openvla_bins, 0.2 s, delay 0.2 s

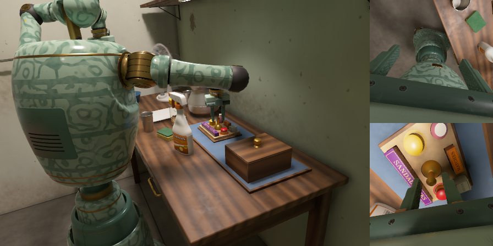R 161 -23 1233, 9 92 39, 99 -12 6, 38. L -358 -268 1156, 9 92 39, 95 4 -32, 110. Base. Camera 560, -9 -92 -39

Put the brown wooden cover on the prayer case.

133 125 108 129 141 133 114 128 128 128 128 128 128 255 128 128 128
